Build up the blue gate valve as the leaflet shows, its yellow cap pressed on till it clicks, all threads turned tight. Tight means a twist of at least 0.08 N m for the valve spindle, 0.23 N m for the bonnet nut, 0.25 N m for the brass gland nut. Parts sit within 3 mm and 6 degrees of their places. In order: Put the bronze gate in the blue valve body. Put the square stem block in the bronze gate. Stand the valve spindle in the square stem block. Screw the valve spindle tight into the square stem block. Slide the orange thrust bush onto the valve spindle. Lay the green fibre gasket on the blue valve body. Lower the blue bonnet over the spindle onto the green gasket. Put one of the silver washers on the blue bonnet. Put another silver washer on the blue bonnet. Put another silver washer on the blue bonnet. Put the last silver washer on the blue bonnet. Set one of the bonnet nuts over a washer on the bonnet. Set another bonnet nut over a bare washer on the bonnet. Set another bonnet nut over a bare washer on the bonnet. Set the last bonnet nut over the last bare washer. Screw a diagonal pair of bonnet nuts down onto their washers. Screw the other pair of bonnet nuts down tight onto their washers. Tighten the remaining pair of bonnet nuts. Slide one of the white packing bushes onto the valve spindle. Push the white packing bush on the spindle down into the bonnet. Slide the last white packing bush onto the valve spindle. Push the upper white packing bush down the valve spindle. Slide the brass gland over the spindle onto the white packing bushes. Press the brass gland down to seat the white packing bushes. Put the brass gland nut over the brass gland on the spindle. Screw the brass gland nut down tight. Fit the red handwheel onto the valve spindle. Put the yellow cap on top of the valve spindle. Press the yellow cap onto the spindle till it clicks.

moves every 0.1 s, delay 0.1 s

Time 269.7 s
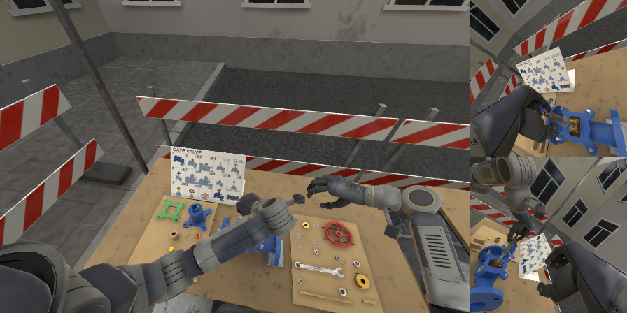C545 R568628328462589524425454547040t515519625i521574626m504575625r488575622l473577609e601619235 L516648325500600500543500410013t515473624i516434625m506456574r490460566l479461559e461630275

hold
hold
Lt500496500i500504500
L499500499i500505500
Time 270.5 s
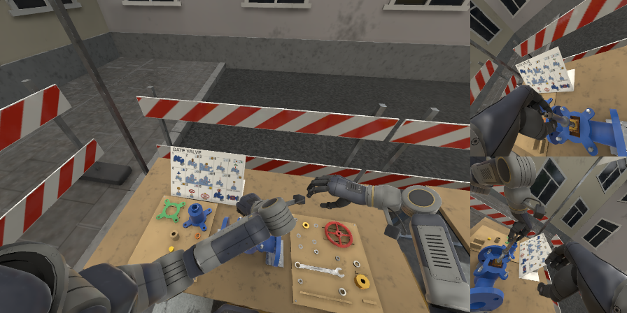C545 R569628328461589524425454547040t515519625i521574626m504575625r488575622l473577609e601619235 L516649325500600500542500409005t515468624i515439626m506456575r490460566l479461559e461630275

L498500500500523500500t501494498i501507497m500500499
L499500500500542500500t502486495i503514494m500500497r500500497l501500498e472510479
L499500499500550500500t502480493i503519492
L499500499500552499500t501481493i503518493m500500497r500500497l501500497
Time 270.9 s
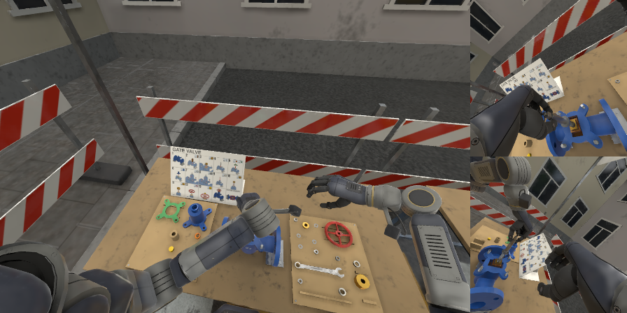C545 R568628328461589524425454547040t515519625i521574626m504575625r488575622l473577609e601619235 L516649326499600499500499400003t516467624i516441625m506456573r490460564l479461558e454632270

L500499499500553499500m500500497r500500497l501500497
L500499500501553500500i503518493m500500497r500500497
L500500500501552499500m500500497r500500497l500500498
L500500500500552499500m500500497r500500497l500500498
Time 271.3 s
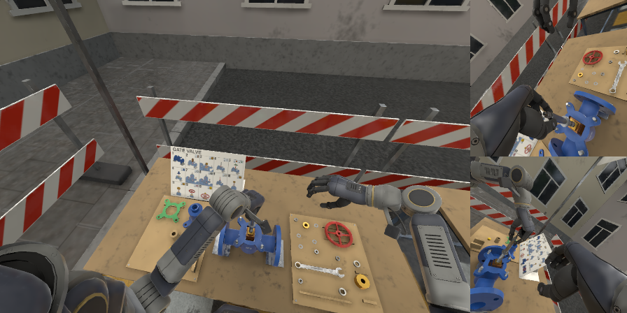C545 R569628328461589524425454547040t515519625i521574626m504575625r488575622l473577609e601619235 L517649326499600500428499431003t516466624i516441625m507456569r490460561l479461555e447634262

L500499500500553500500
L499499499500553500500m500500497r500499498l500499498e490483546
L499500498500553500500
L499500498499553500500m500500497r499499498
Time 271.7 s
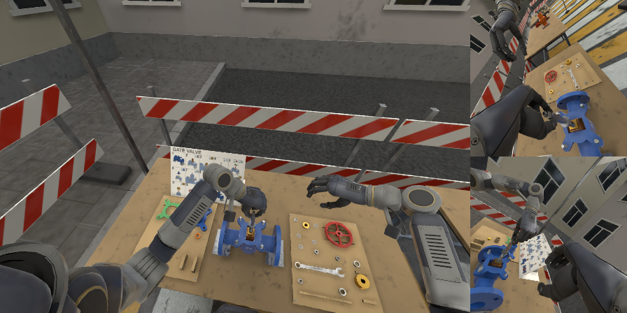C545 R569628328462589524425455547040t515519625i521574626m504575625r488575622l473577609e601619235 L517649326500600501400500503003t516466624i516441625m507456566r491460558l479460553e444630276

L500499498499553500500
L500499498500553500500t500482494i503519493m500499498r500499499l500499499
L500500498500553500500
L499499498500549500500
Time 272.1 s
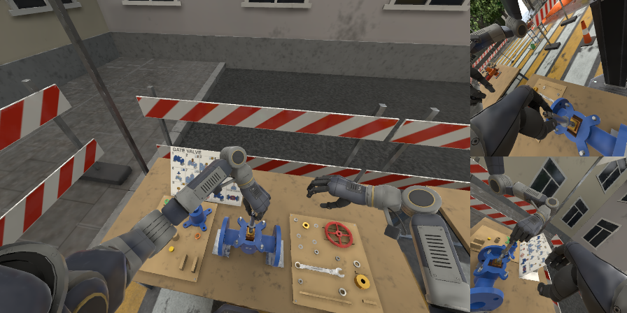C545 R569628328462589524425455547040t515519625i521574626m504575625r488575622l473577609e601619234 L517649325500600500434500575003t516466624i516441625m507455563r490459557l478459552e447618296

L499499498500530500500r499498499l500499499
L499499499t500485495i503516494
Lt499491497i502510497
Lt499493497i502508497
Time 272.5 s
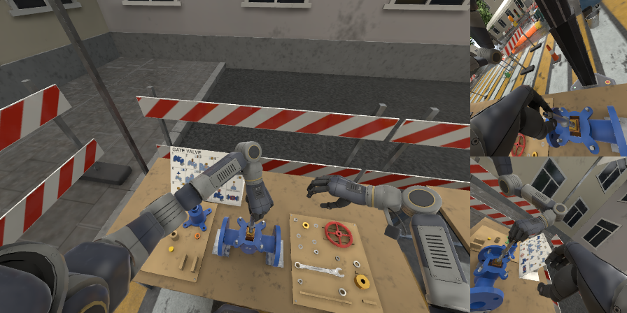C545 R568628328461589524425454547040t515519625i521574626m504575625r488575622l473577609e600619234 L517649325500600500465500594004t516467624i516441625m507455563r490457556l478458551e454610304

Li501508497
Lt499492498
hold
hold
